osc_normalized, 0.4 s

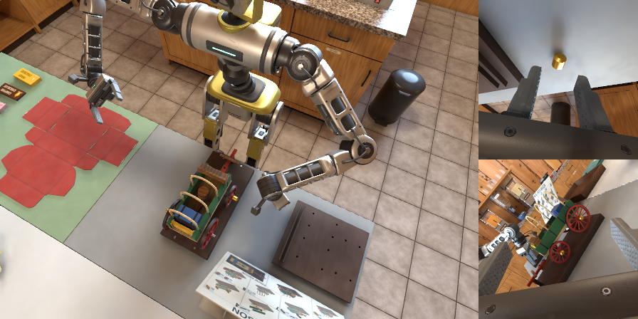R 328 -347 216, 57 82 -1, 66 -47 -59, 110. L 288 303 40, -32 16 -93, -52 -85 3, 38. Base. Camera 668 307 953, -44 -19 -88, -44 90 2

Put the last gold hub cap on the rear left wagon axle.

[0.000, 0.000, 0.000, 0.000, 0.000, 0.000, -1.00, -0.024, 0.013, -0.230, 0.033, 0.008, 0.001, 0.31, 0.000, 0.000, 0.000]
